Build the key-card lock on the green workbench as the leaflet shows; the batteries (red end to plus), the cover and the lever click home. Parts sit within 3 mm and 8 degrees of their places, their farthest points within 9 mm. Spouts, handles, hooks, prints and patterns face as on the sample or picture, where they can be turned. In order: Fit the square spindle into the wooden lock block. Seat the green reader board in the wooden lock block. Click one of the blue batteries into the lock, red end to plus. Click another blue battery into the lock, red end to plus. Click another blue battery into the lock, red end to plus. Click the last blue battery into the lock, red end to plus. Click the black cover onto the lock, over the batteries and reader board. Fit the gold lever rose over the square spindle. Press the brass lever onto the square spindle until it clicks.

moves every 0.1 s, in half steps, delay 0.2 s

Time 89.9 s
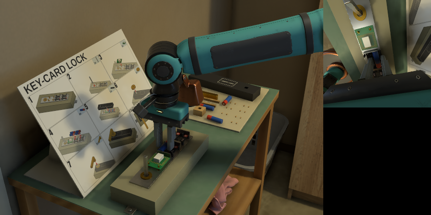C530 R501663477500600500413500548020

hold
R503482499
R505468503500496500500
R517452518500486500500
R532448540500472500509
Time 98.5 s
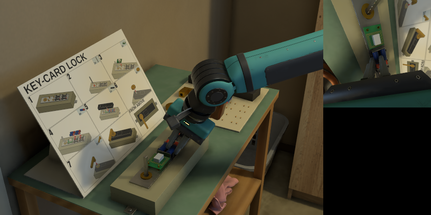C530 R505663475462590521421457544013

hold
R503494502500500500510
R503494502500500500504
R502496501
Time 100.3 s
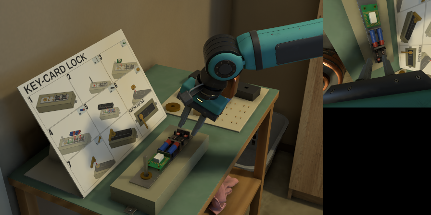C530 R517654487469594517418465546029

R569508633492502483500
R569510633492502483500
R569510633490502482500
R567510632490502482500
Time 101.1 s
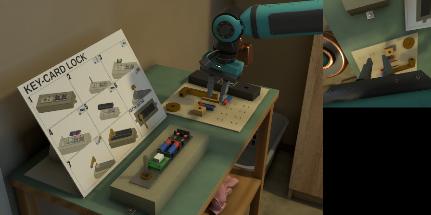C530 R540657532489599506415487551029

R555534607494502487500
R539540575495502490500
R524538544
R511526516
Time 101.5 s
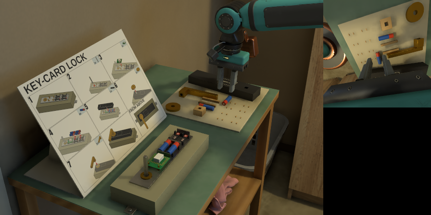C530 R550662553497600501415498552029

R504512505
hold
R500498500501500498500
hold
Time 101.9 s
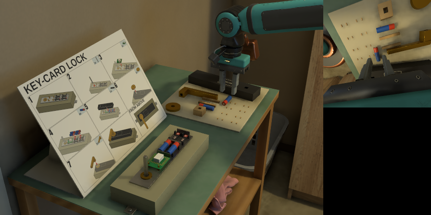C530 R552666557499600500415500552029

hold
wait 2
R500498496
hold
hold
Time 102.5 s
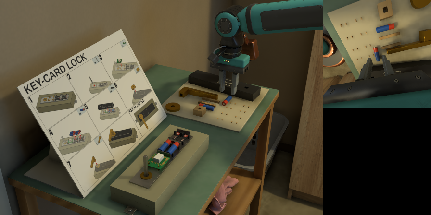C530 R552666557500600500415500552029

hold
hold
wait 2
R501504498500500500494
R501514498
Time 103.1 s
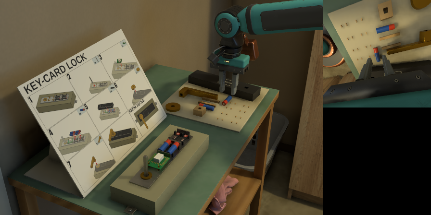C530 R552666557500600500415500552029

R499528497
R500536496
R502534497500502500500
R501526498
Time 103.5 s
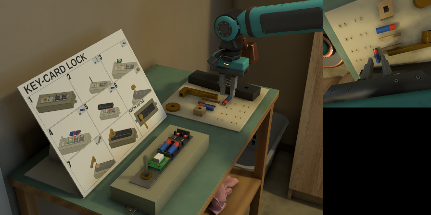C530 R552669557500600500415500552023

R501514498
hold
hold
hold
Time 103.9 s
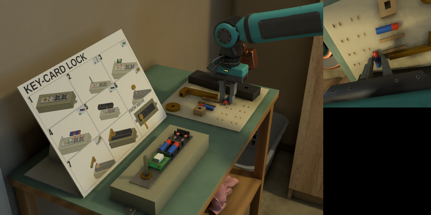C530 R552674557500600500415500553023

R501498498502500501477
hold
hold
hold
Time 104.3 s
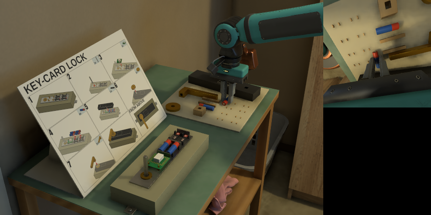C530 R552674556500600500415500553013

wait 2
R501480498500496500500
R499462494500488500500
R486440474500464500500
R469432452500440500500
R459442435500416500500
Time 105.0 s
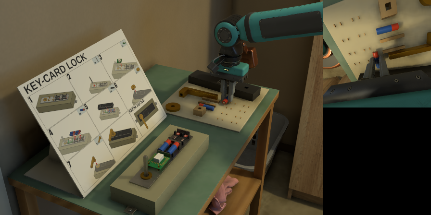C530 R552672556500600500414500551013

R457458434500404500500
R458472432497398501500
R456478431497398501500
R454482427499398502500
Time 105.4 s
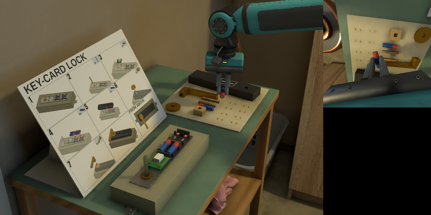C530 R545662547500600501400500509013

R452484424499398502500
R451484421499398502500
R450486420499398502500
R450486420499398502500
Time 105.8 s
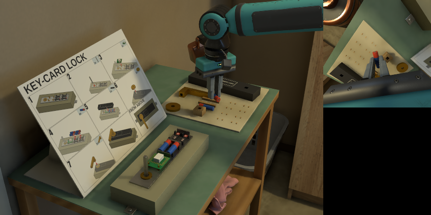C530 R537659535500600500414500449013

R450486420499398502500
R450484420500398500500
R448486419500398500500
R448486419498398499500
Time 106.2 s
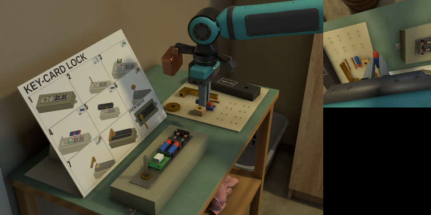C530 R528657521500600500460500408013

R448488419497398501500
R450488422497398501500
R452492426499398502500
R453500429499400502500
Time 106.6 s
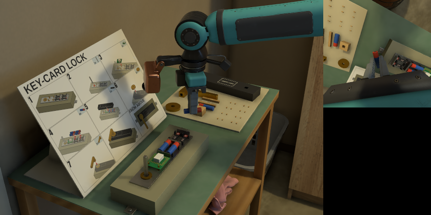C530 R519655507501600501521500402013

R455510433498408499500
R465520447498426499500
R478530464498448499500
R492522483499472502500
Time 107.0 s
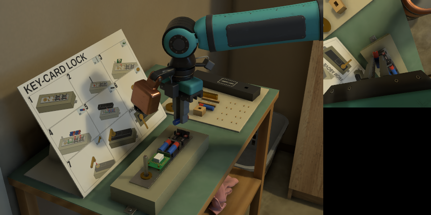C530 R510654494500600500573500432013

R500510493499488502500
hold
hold
hold
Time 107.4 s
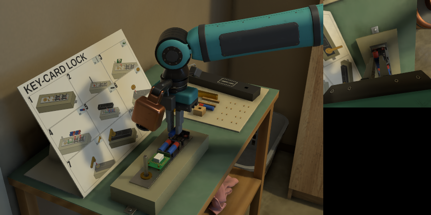C530 R507659489500600500587500451013

hold
hold
R502496504
hold
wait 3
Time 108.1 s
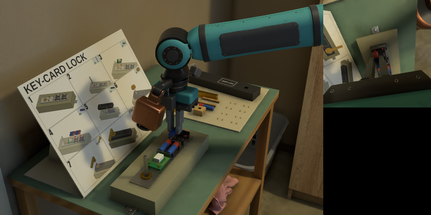C530 R507659490500600500587500452013

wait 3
R503506502
R503512502
R503518502
R502518501
R502518501
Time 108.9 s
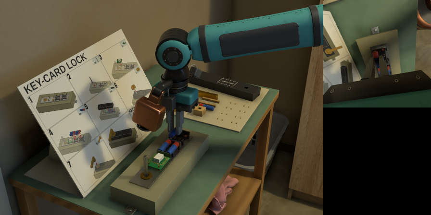C530 R507660490500600500587500452013

R503516502
R503510502
R503500502
hold
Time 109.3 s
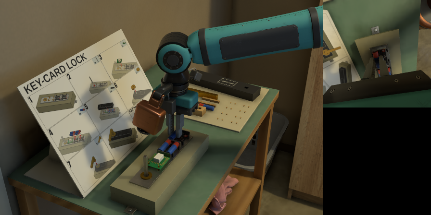C530 R507662490500600500587500452013

hold
hold
R503496502500500500510
R503496502500500500507
hold
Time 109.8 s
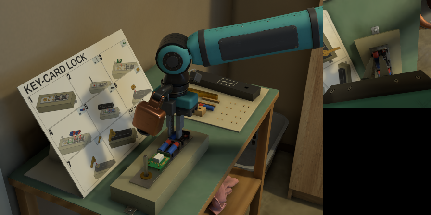C530 R507663490500600500587500452013

hold
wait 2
R503482499
R503468502500504500500
R512452522501518503500
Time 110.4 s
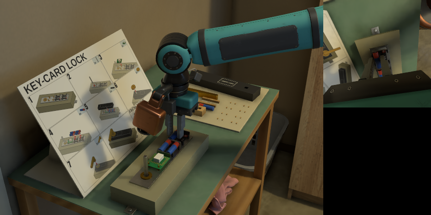C530 R508662490500600500587500452020

R523448548502538504505
R535458575504562505500
R542476589505580503500
R548496603507592504500
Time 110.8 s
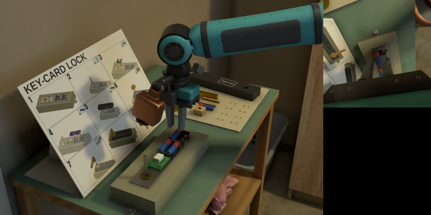C530 R509656493499600500583501444025

R551506612509596504500
R558510621509598504500
R560514625511598502500
R562520626509596501500
